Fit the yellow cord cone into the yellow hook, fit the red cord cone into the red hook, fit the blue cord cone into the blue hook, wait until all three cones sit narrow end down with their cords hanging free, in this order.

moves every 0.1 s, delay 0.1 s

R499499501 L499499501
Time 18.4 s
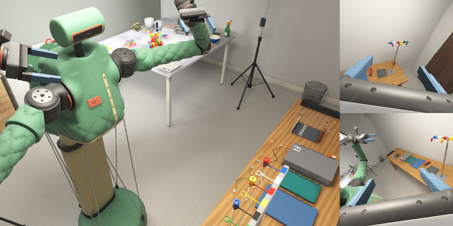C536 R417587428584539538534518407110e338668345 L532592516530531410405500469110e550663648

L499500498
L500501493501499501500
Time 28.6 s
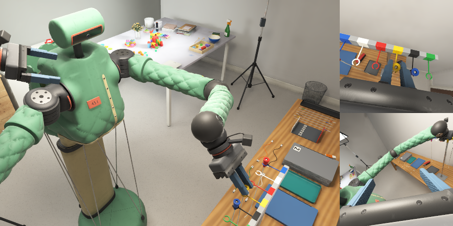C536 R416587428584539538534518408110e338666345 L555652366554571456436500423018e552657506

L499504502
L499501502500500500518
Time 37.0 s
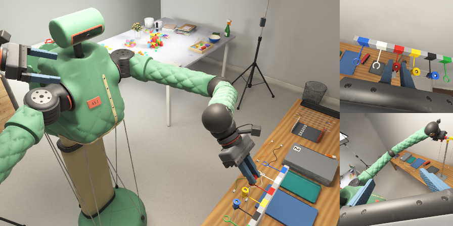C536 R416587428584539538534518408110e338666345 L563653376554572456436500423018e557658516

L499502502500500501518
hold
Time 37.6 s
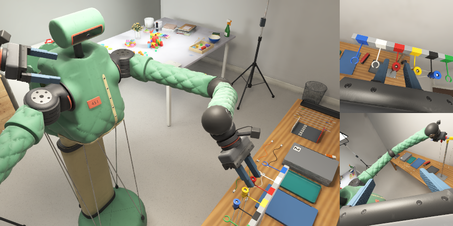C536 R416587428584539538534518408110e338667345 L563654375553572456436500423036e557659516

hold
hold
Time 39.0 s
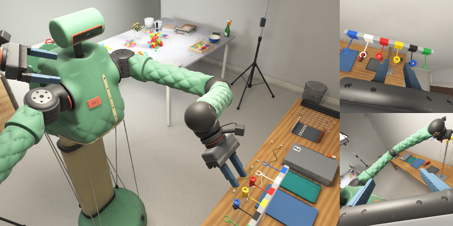C536 R416587428584539538534518408110e338667345 L548647369553573456436500423036e553654508

L484497483499500499500
L489498490e487502480
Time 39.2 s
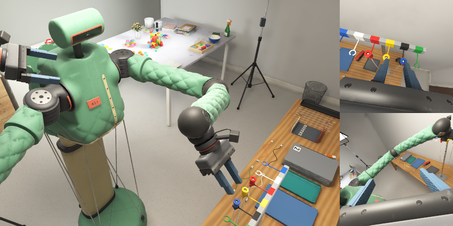C536 R416587428584539538534518408110e338666345 L544647363553572456436500423036e549653502

L493498495e490505486
hold
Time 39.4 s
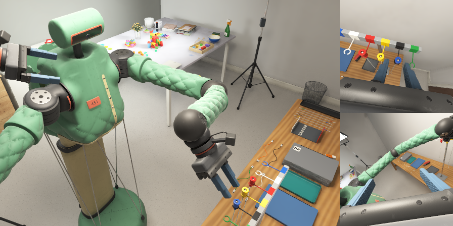C536 R416587428584539538534518408110e338666345 L542647361554572456436500423036e548653499

L499498501
hold
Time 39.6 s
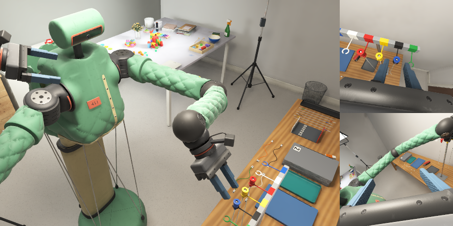C536 R416587428584539538534518408110e338666345 L542647361554572456436500423036e547653498

hold
L500501500
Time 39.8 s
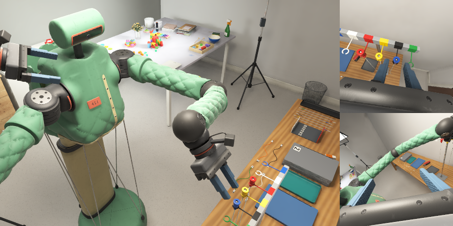C536 R416587428584539538534518408110e338666345 L542647361554572456436500423036e547653498

L502504499
L507509496
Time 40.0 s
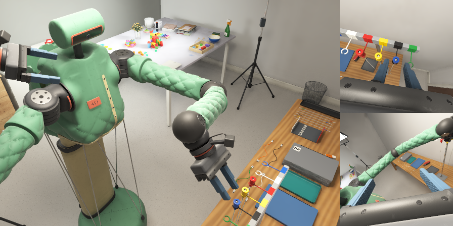C536 R416587428584539538534518408110e338666345 L542648360554572456436500423036e547653498

L510512494
L509511494
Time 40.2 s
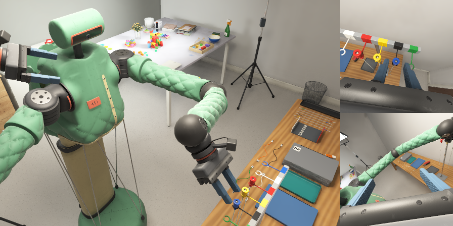C536 R416587428584539538534518408110e338666345 L544650358554572456436500423036e546654498

L507508496
L504505498
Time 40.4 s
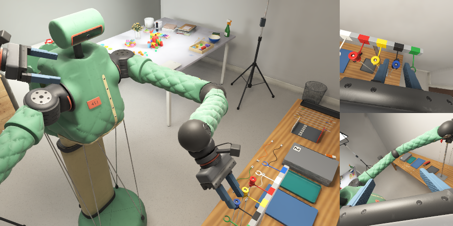C536 R416587428584539538534518408110e338666345 L546653357554572456437500423036e546655497

L502503500
hold
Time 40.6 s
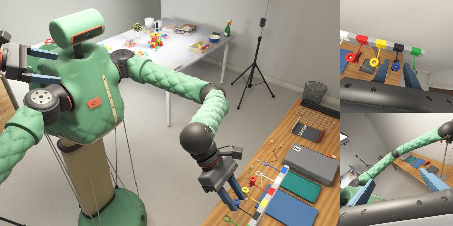C536 R416587428584539538534518408110e338666345 L547654356554572456436500423036e546656497

hold
L500498502500500500476
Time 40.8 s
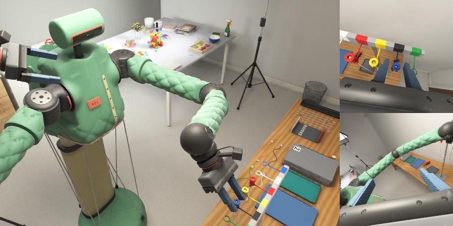C536 R416587428584539538534518408110e338666345 L547654356554572456436500423036e546656497

hold
hold
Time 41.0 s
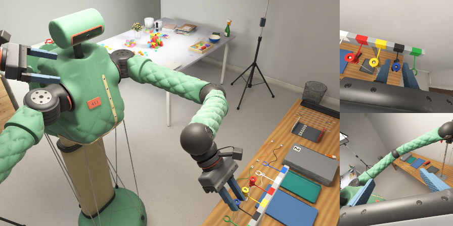C536 R416587428584539538534518408110e338666345 L547654356554572456436500423020e546656497

hold
hold
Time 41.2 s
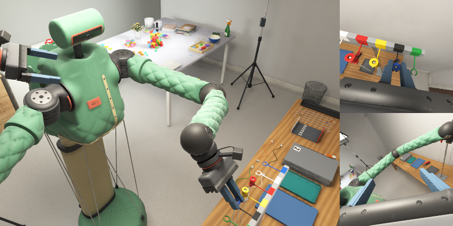C536 R416587428584539538534518408110e338666345 L547654356554572456436500423018e546656497

L499498502500500500493
hold
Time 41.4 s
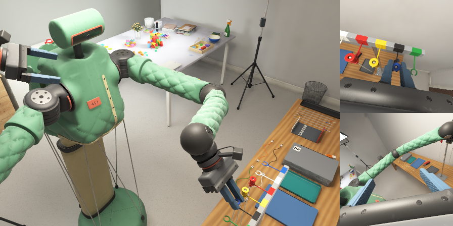C536 R416587428584539538534518408110e338666345 L547654356554572456436500423018e546656497

hold
hold
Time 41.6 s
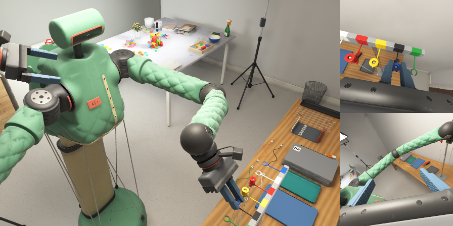C536 R416587428584539538534518408110e338666345 L547654356554572456436500423018e546656497

hold
hold
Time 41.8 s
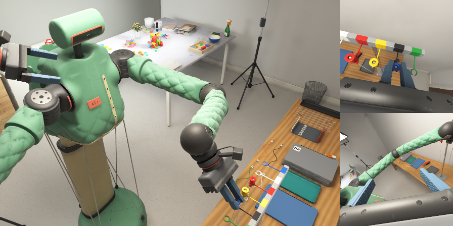C536 R416587428584539538534518408110e338666345 L547654356554572456436500423018e546656497

hold
L498495502
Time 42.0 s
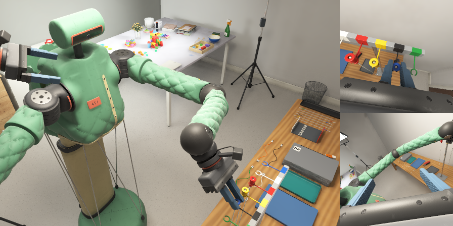C536 R416587428584539538534518408110e338666345 L547654356554572456436500423018e546656497

L498491502
L498486502
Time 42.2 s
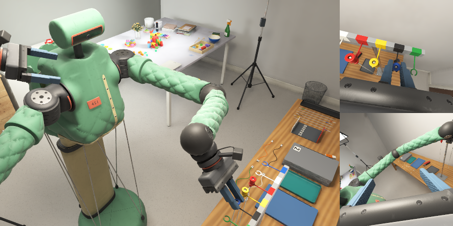C536 R416587428584539538534518408110e338666345 L547654356554572456436501423018e546656497

L498486503
L497489505
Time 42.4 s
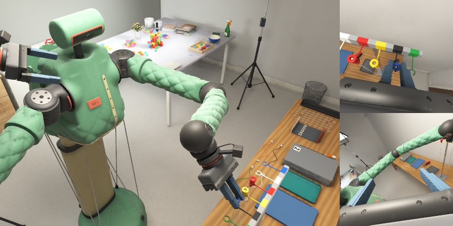C536 R416587428584539538534518408110e338666345 L546651356554572456436500423018e546655497

L495492507
L493495509
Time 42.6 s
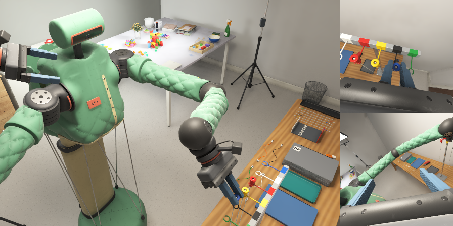C536 R416587428584539538534518408110e338666345 L546650357554572456436500423018e546654497

L492497511
L493498513
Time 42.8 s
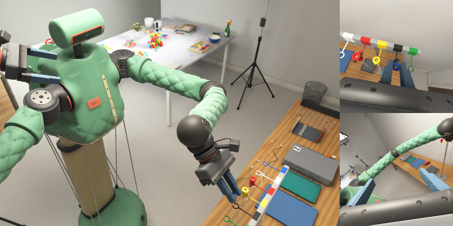C536 R416587428584539538534518408110e338666345 L544649358554572456436500423018e546653497

L496498515
L503498518
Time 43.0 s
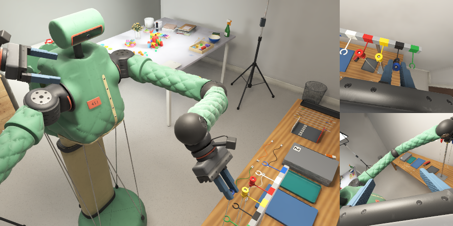C536 R416587428584539538534518408110e338666345 L543649361554572456436500423018e547654499

L510498522
L518498527
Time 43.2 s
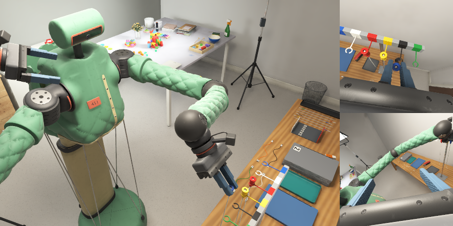C536 R416587428584539538534518408110e338666345 L544649364554572456436500423018e549654501

L524499532
L528499536
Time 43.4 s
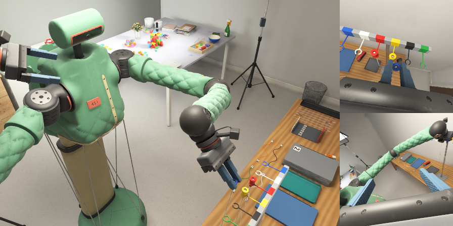C536 R416587428584539538534518408110e338666345 L548649370554572456436500423018e552655506

L529499538
L529498538
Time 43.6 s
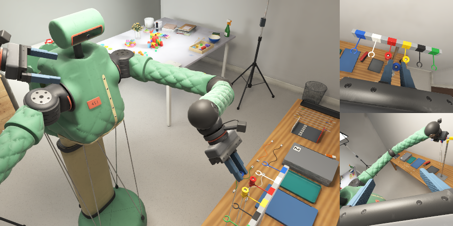C536 R416587428584539538534518408110e338666345 L554649378554572456436500423018e556656513

R499498502 L529498537
L527498534
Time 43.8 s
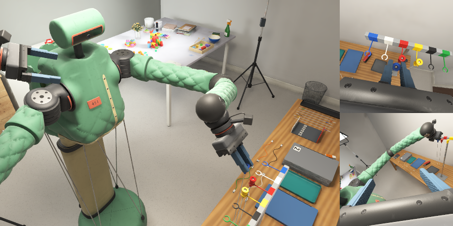C536 R416587428584539538534518408110e338666345 L561649385554572456436500423018e559658521

L523499530
L520499523
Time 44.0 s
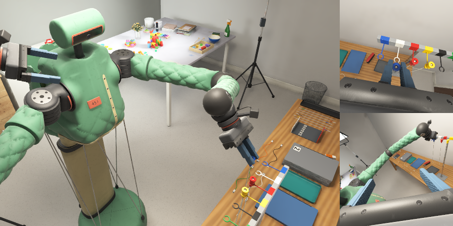C536 R416587428584539538534518408110e338667345 L566649392554572456436500423018e562659528

L518499516
L515498509
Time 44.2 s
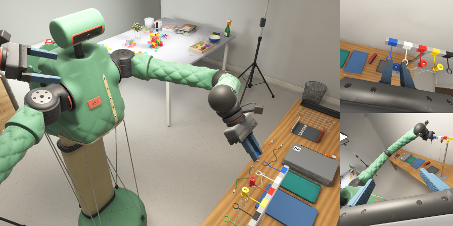C536 R416587428584539538534518408110e338667345 L571649396554572456436500423018e564659534

L511498505
hold
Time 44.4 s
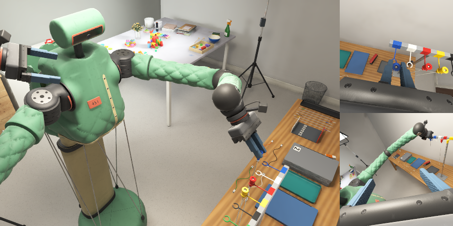C536 R416587428584539538534518408110e338667345 L574649397554572456436500423018e565660536

L501498502
L500498502
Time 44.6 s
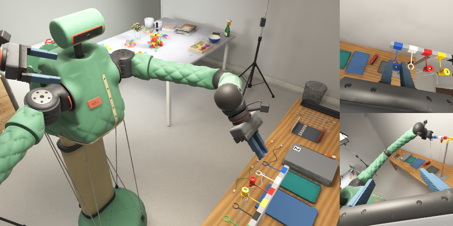C536 R416587428584539538534518408110e338667345 L575649397554572456436500423018e565660536

hold
hold
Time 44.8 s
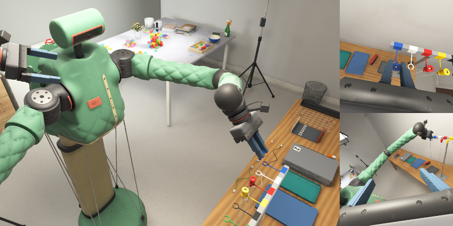C536 R416587428584539538534518408110e338667345 L575649397554572456436500423018e565660536

hold
L503499500
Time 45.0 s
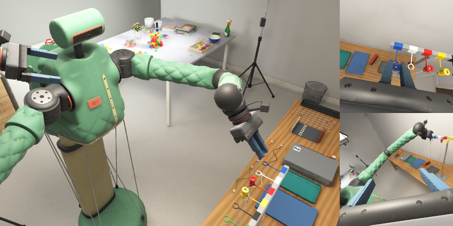C536 R416587428584539538534518408110e338667345 L575649398554572456436500423018e565660536

L506498498
L507498497
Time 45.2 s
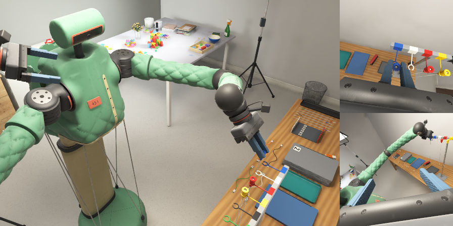C536 R416587428584539538534518408110e338667345 L576649397554572456436500423018e565660536

L506498497
L505500498
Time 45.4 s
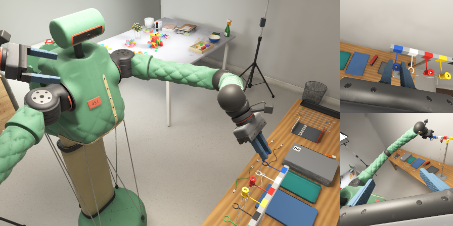C536 R416587428584539538534518408110e338667345 L577649396554572456436500423018e565659535

L504502499
L502505500
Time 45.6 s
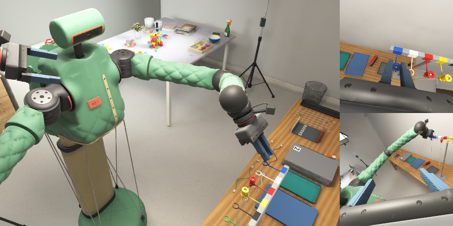C536 R416587428584539538534518408110e338667345 L579649395554572456436500423018e565659535

L500508501
L499509502
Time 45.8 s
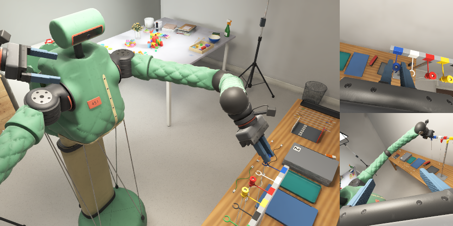C536 R416587428584539538534518408110e338667345 L579651395554572456436500423018e565660535

L499507502
L499503502
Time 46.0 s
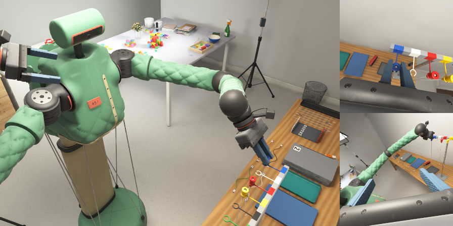C536 R416587428584539538534518408110e338667345 L579653395554572456436500423018e565661535

L499502502500500500518
hold
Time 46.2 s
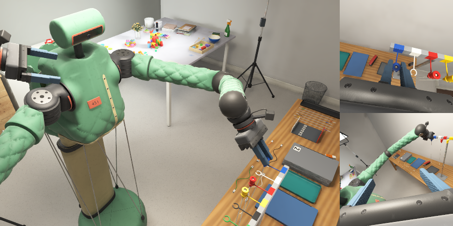C536 R416587428584539538534518408110e338667345 L579654395554572456436500423018e565662535

L500499502
hold
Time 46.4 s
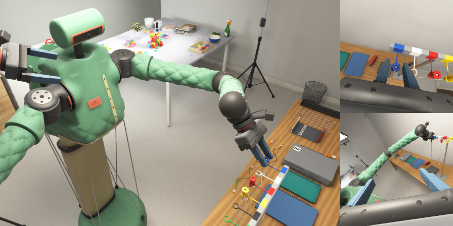C536 R416587428584539538534518408110e338667345 L579654395554572456436501423036e565662535

hold
hold
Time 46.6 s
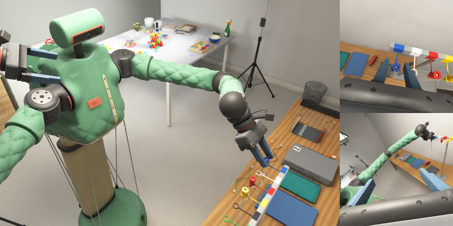C536 R416587428584539538534518408110e338667345 L579654395554572456436500423036e565662535

L497495504
L494491507
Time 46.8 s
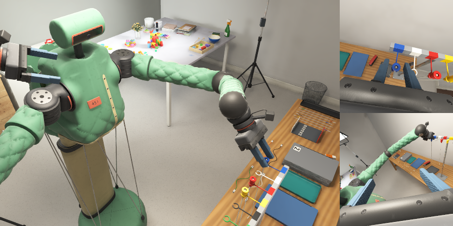C536 R416587428584539538534518408110e338667345 L579654395554572456436500423036e565662535

L490485510
L486481513500500500530
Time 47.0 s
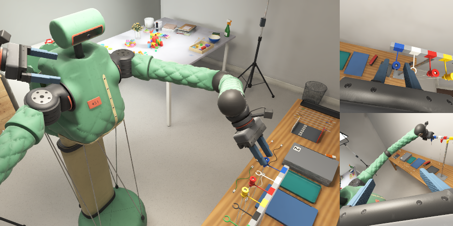C536 R416587428584539538534518408110e338667345 L577652396554572456436500423036e565662536

L478476520
L471473526500500500540
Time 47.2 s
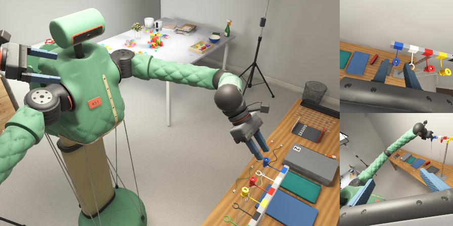C536 R416587428584539538534518408110e338667345 L574648399554572456436501423044e565660537

L467474529500500500539
L467477529500500500534
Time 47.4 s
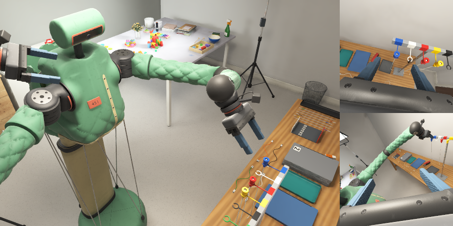C536 R416587428584539538534518408110e338667345 L567643404554572456436501423086e566658539

L474482523500500501500
L483488516
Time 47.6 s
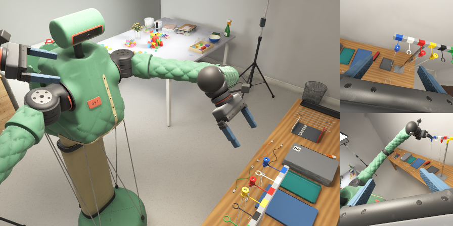C536 R416587428584539538534518408110e338667345 L560638410554571456436500423110e566656541

L492494508
hold
